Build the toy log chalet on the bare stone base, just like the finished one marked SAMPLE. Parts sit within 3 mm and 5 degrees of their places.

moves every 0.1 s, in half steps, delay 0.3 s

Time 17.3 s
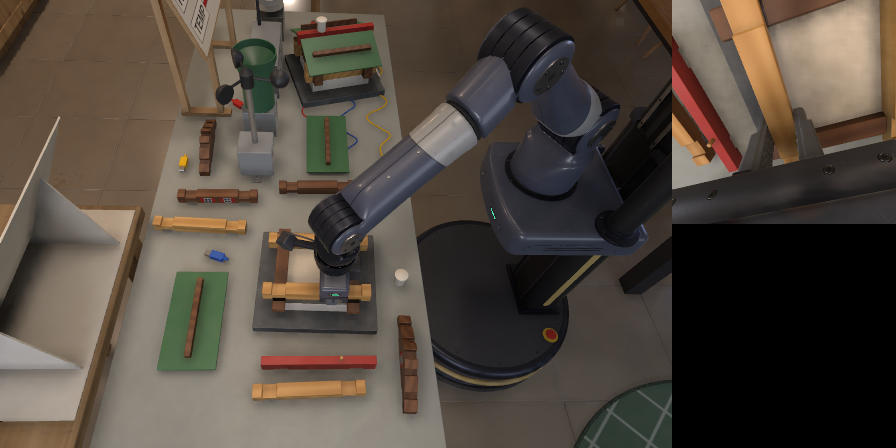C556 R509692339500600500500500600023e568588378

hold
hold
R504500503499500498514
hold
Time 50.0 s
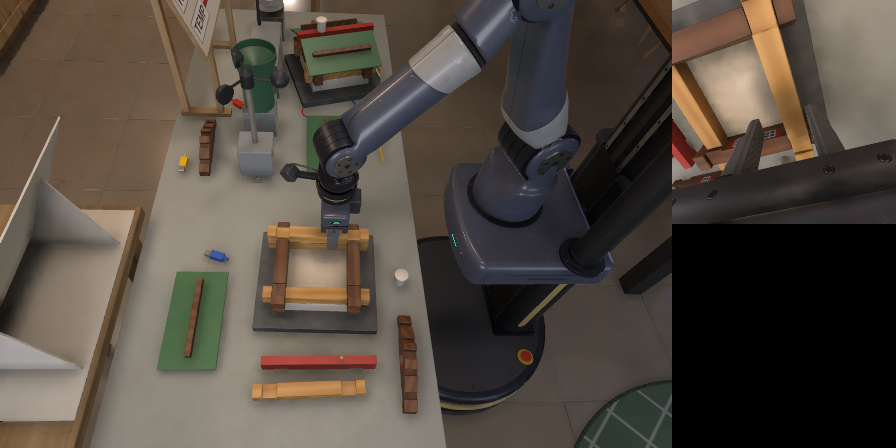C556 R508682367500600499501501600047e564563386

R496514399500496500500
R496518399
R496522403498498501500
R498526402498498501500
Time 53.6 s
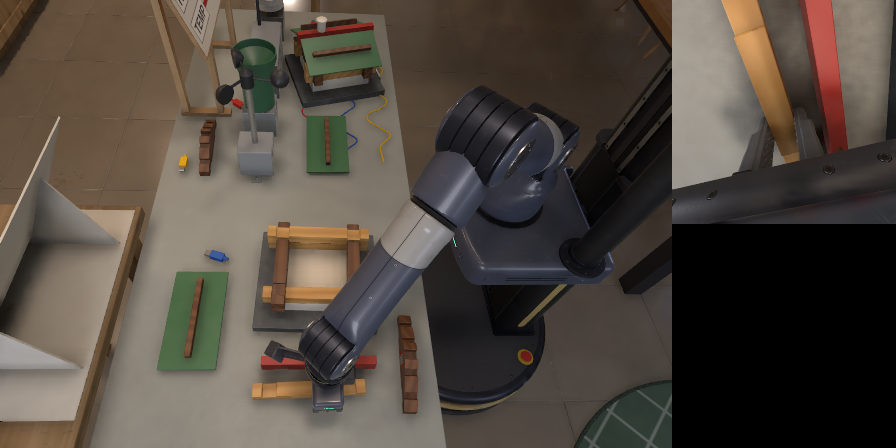C556 R507708300500600500495500600023e550593345

R502418529500502500500
R503416551500504500500
R505428566500504500500
R505438582500504500500
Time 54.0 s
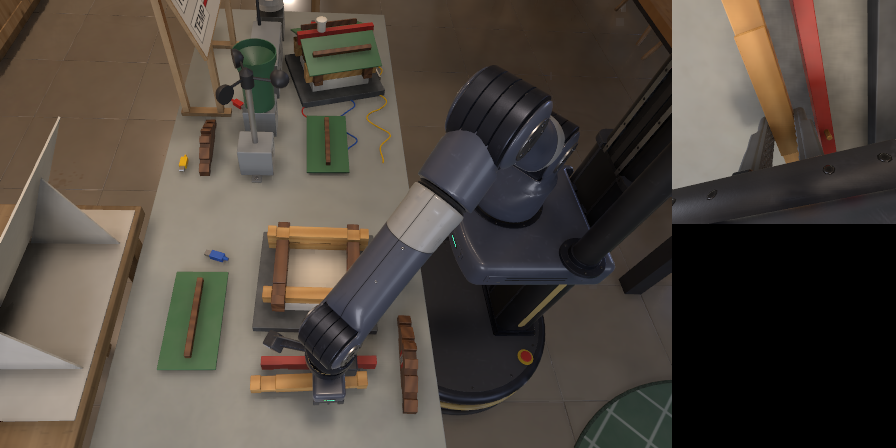C556 R507700301500600500495500600023e552588348

R504450589500504500500
R504464594502504499500
R505476596502504499500
R506494588
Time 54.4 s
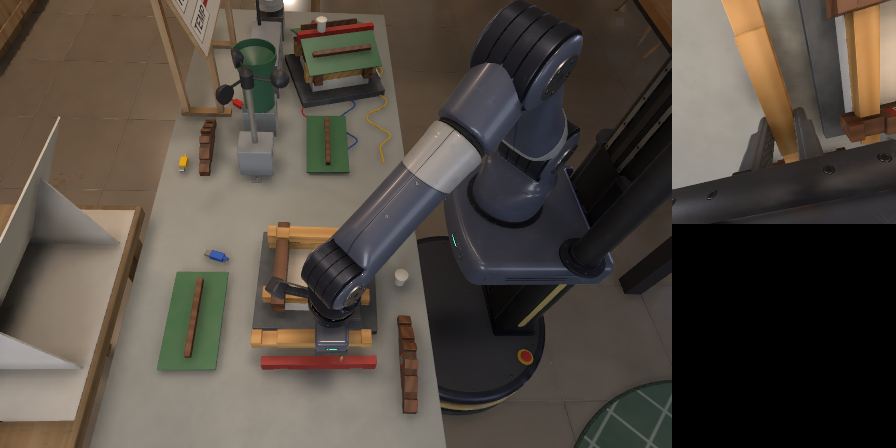C556 R507684314500600499498501600023e558575360

R505510570500502500500
R503520542
R503520517
R502512503
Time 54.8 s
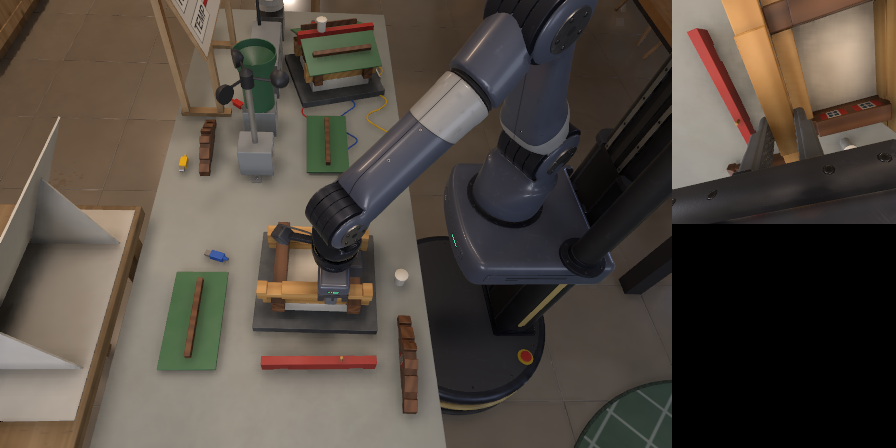C556 R508679334500600500500500600023e562568371

R501504502
hold
hold
R504508503
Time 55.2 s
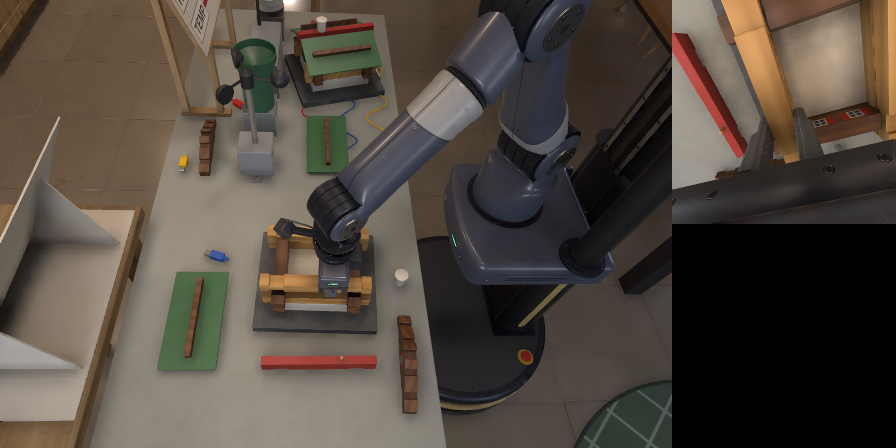C556 R508683339500600500501500600023e561568373

R504516503
R503520501
R503518501
R501516502
R501512502
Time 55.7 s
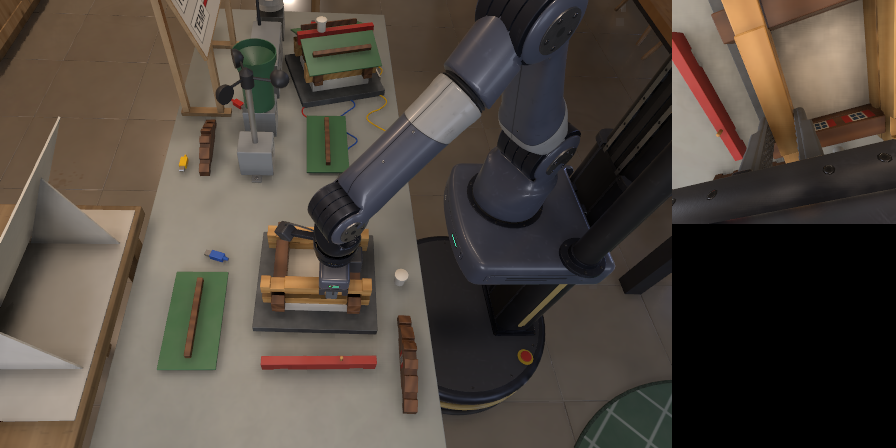C556 R508686339500600500501500600023e560569372

R501506502
hold
hold
R501500502500500500514
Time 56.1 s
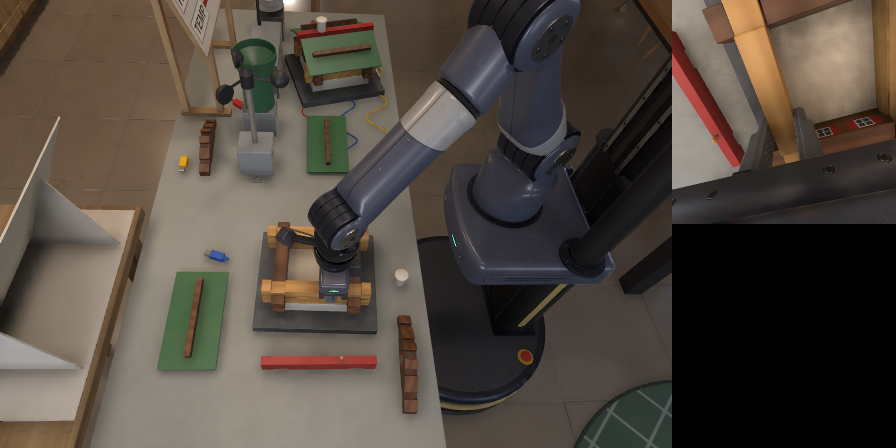C556 R508689339500600500501500600023e558570371

hold
hold
hold
hold
hold
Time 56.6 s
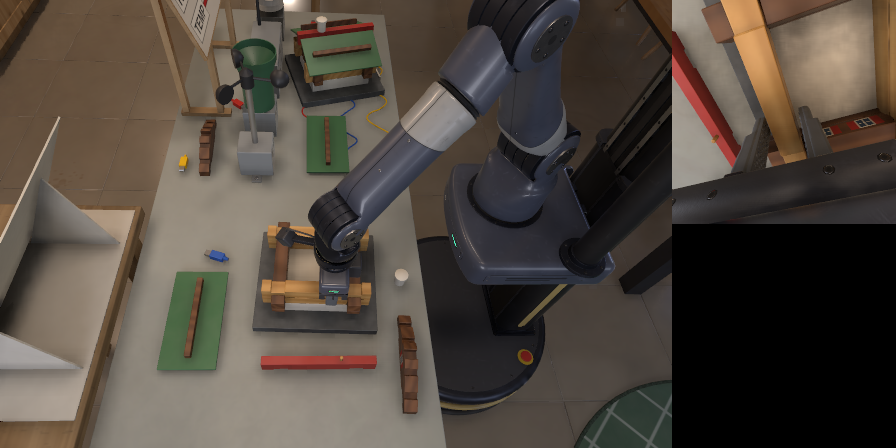C556 R508689339500600500501500600037e558570371

R501478502
R499456503499498498510
R494434510499488494500
R487426519499478487500
R474434531501470481500
R462450539504468479500
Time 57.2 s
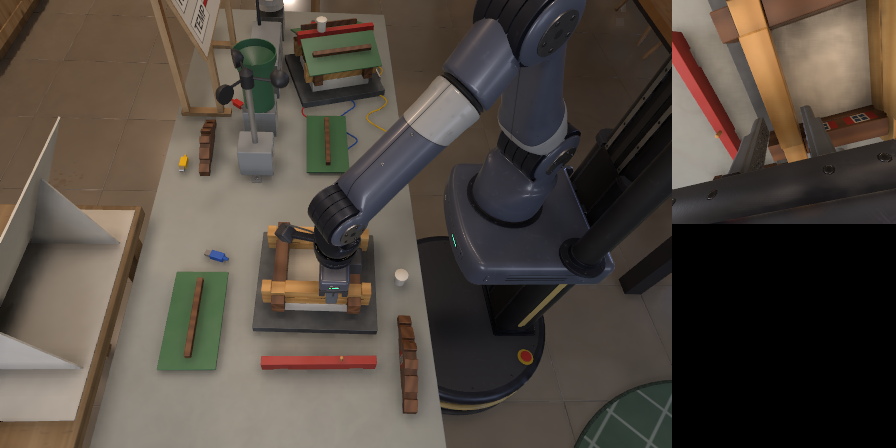C556 R508685339500600500500500600041e560568372

R457466547505468481500
R455478550505468481500
R457490550507468480500
R457494547508468482500
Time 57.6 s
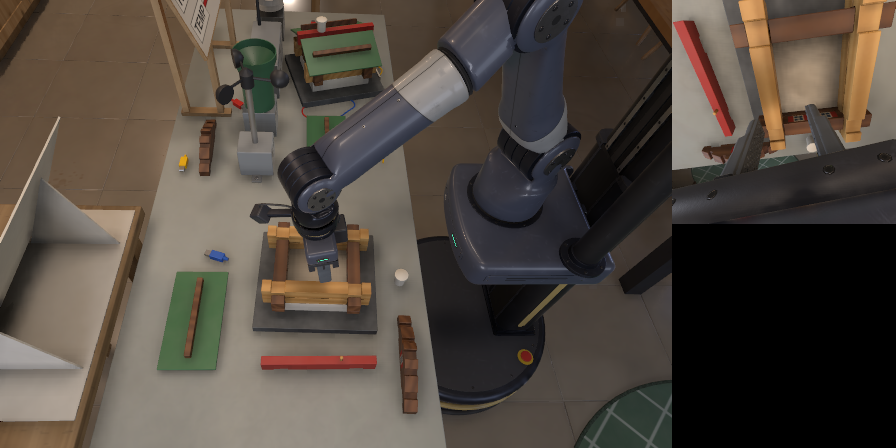C556 R503671345512599502480501598047e559568376

R459498546509468483500
R460500548509468483500
R460502548512468484500
R462502547513468486500
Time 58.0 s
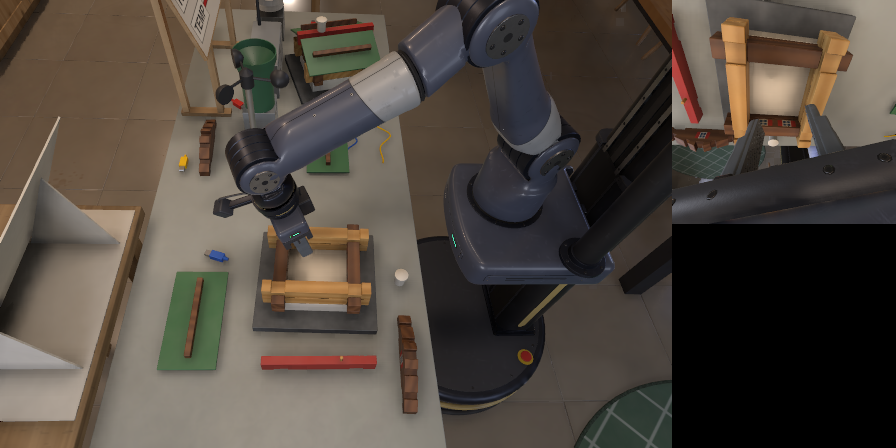C556 R493668355525596511457501590047e549574377

R464504546513468486500
R463504548515468485500
R461506549515468487500
R460506548515468489500
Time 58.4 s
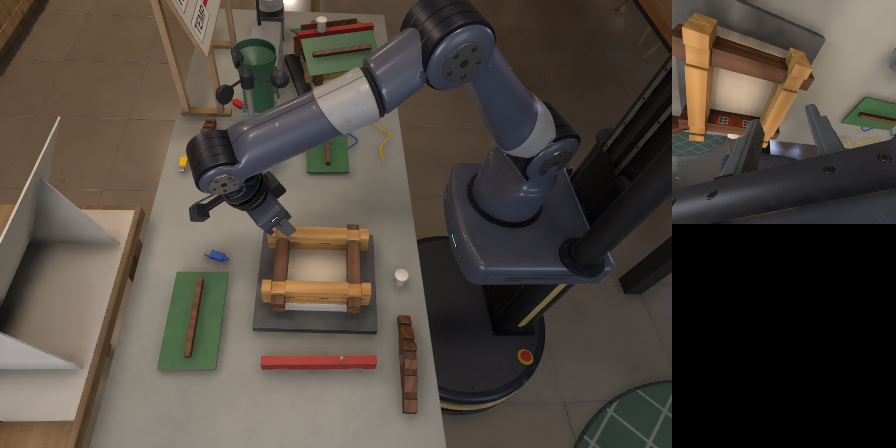C556 R484668365532591525436501577047e539583376

R460508548515468489500
R461508549517466490500
R459508550518466492500
R458508549518468492500
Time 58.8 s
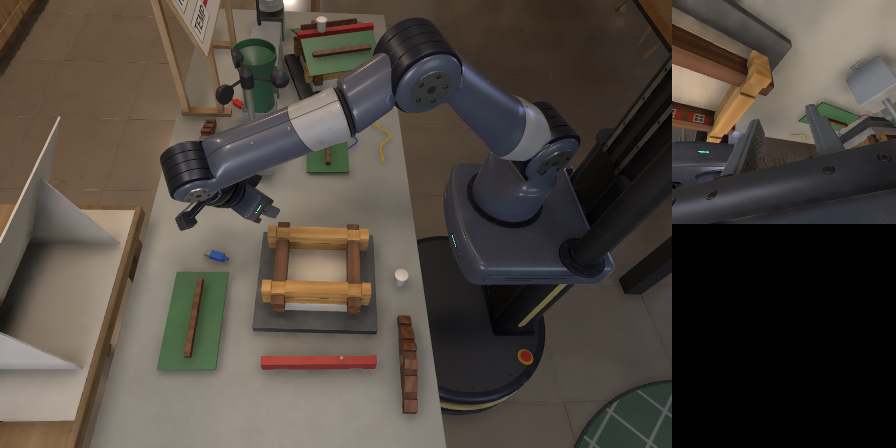C556 R475670375532585542420501560047e532592375

R455510550519468494500
R454512553519466494500
R453514556519466496500
R451514560520466498500
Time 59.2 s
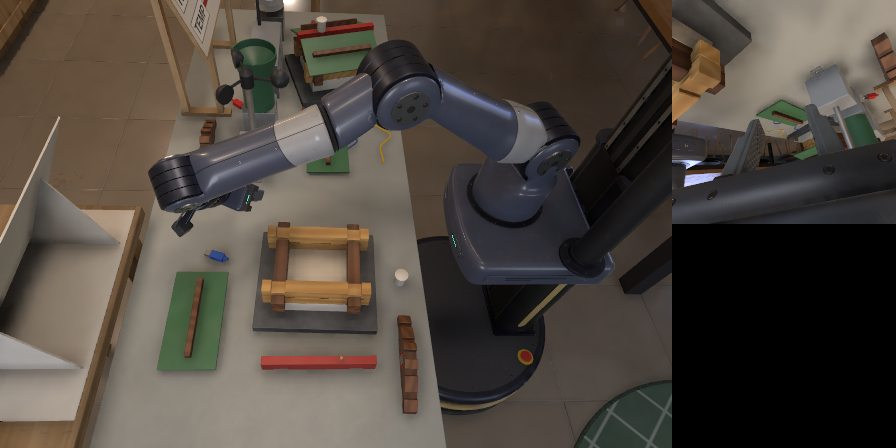C556 R466672385526576560408501539047e527600375

R447516562520468498500
R444520568518468499500
R441526574514474501500
R442528581510482501500
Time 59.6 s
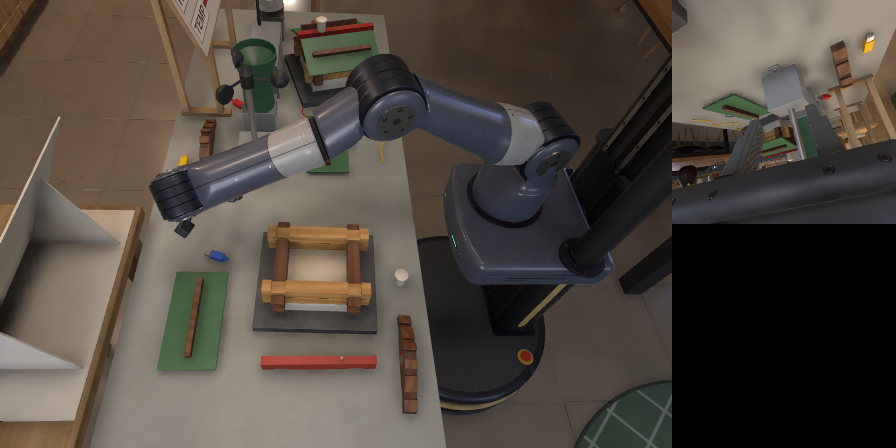C556 R455675397511565575401500515047e523605376

R443532587
R448534591
R454534594
R463532594
